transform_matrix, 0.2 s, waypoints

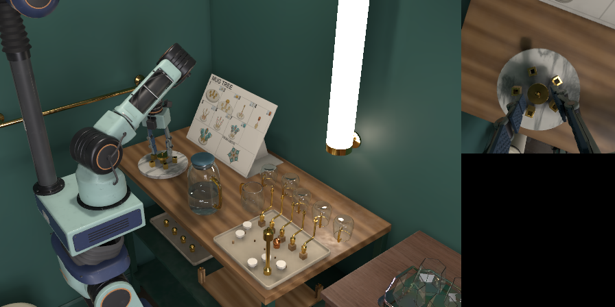R 431 399 879, 11 6 -99, 59 -80 1, 53. Base. Camera -392 -1197 1894, 51 70 -51, 80 -59 -2
matrix: 0.797 0.594 0.110 0.431 0.590 -0.805 0.063 0.399 0.126 0.014 -0.992 0.879; gripper: 0.053
base: 0.000 0.000 0.000

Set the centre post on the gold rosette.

matrix: 0.797 0.593 0.110 0.430 0.590 -0.805 0.063 0.389 0.126 0.015 -0.992 0.923; gripper: 0.046
